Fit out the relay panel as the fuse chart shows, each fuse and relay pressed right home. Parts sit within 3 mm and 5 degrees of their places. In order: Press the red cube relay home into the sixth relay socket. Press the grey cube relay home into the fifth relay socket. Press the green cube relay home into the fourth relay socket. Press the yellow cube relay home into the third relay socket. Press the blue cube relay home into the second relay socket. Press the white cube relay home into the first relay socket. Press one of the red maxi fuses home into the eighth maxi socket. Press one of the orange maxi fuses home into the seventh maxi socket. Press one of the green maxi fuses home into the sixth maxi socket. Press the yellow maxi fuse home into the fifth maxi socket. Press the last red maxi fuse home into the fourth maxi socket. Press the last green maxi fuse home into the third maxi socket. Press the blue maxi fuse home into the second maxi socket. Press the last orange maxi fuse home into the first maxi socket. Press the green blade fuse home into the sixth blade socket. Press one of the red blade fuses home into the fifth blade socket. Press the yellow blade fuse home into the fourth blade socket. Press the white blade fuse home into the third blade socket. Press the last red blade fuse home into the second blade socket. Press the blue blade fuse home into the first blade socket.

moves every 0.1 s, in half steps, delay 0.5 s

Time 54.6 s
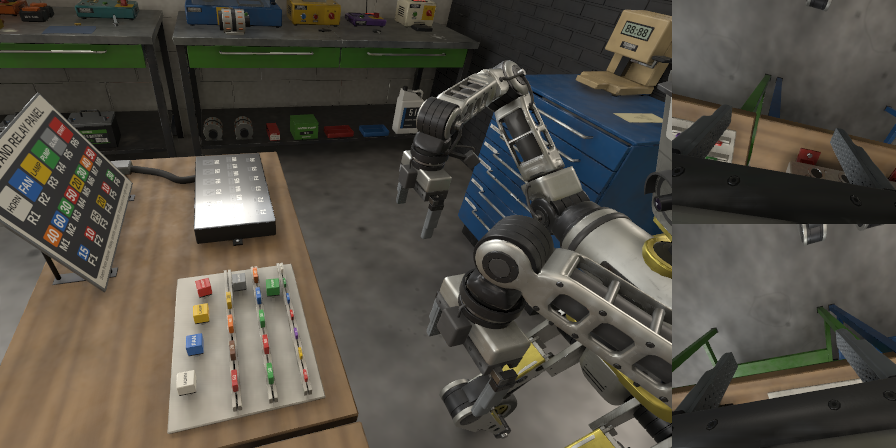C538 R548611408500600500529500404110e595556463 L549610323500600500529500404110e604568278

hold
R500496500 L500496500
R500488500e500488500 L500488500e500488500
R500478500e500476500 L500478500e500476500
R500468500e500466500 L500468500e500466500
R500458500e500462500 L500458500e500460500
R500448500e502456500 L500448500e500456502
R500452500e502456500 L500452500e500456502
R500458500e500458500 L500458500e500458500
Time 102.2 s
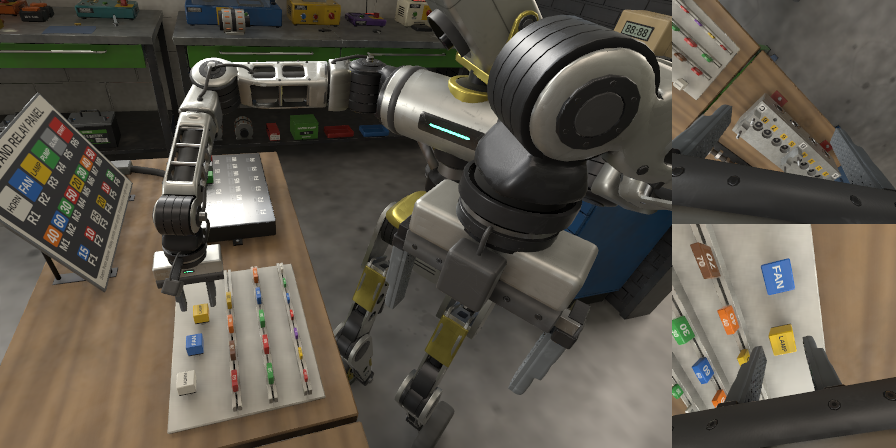C538 R444644371500600500404500472042e445560437 L530563301500600500576500435110e600525307

hold
hold
R500500500500500500460
R500500500500500500460
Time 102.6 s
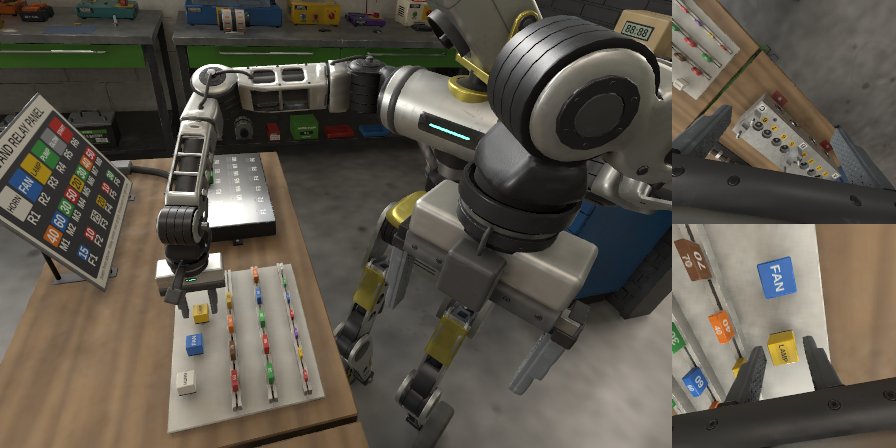C538 R444649371500600500404500473042e446563436 L530563301500600500576500435110e600525307

R500500500500500500460
hold
hold
hold
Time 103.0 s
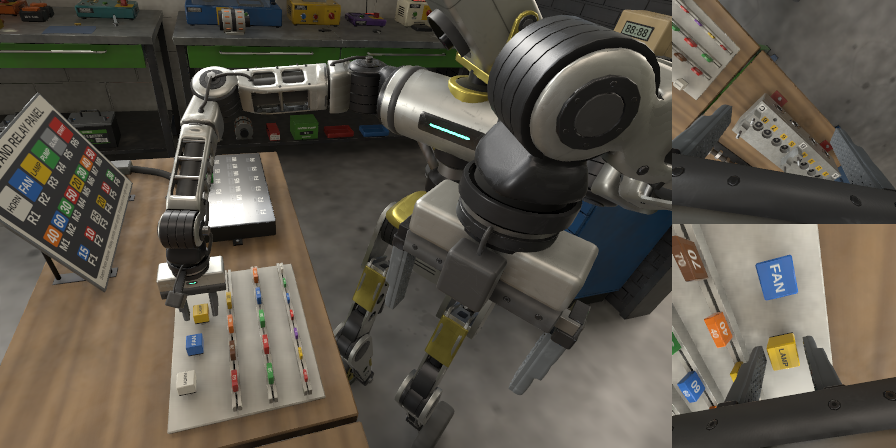C538 R444651371500600500404500473042e446563436 L530563301500600500576500435110e600525307

R500488500
R500470502
R496446512
R494430529e494460542 Le500498500
R487438565
R480460598
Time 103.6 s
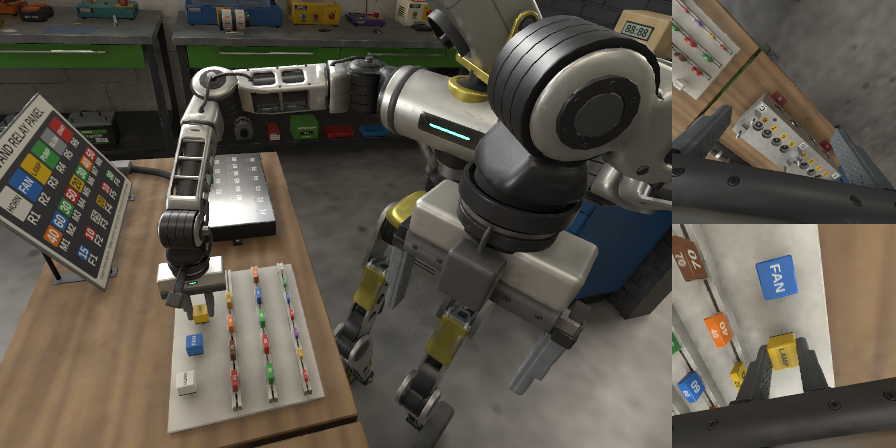C538 R444651371500600500404500473027e446563436 L530563301500600500576500435110e600525307

R475482618
R473494619
R475500620
R475500620
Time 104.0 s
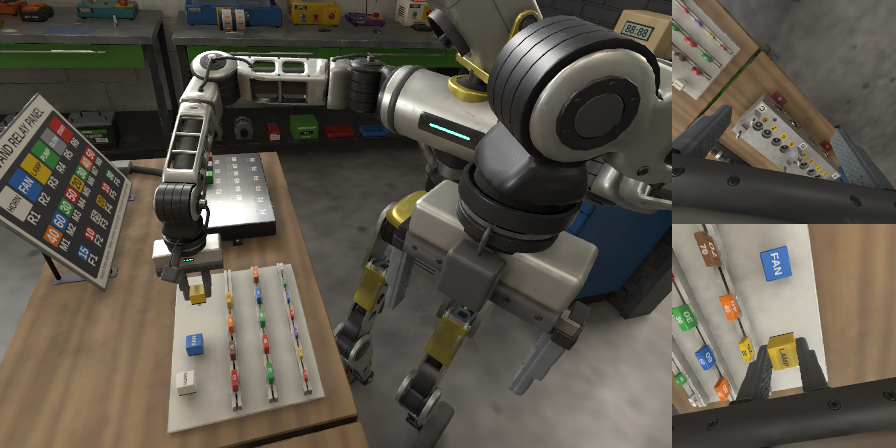C538 R443638376500600499404500472027e445557441 L530563301500600500576500435110e600525307

R473500621
R473500619
R475500620
R475500620
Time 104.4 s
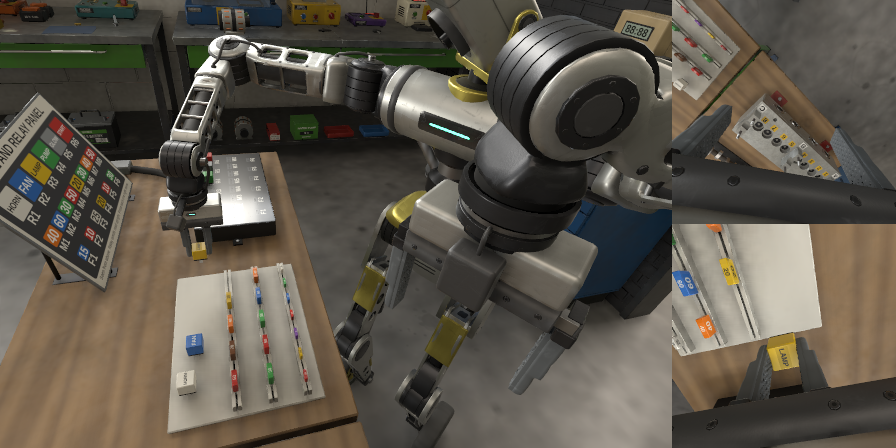C538 R437634401500600499404500473027e447555466 L530563301500600500576500435110e600525307

R475502620e564518564
R474502615
R477504604
R481506590
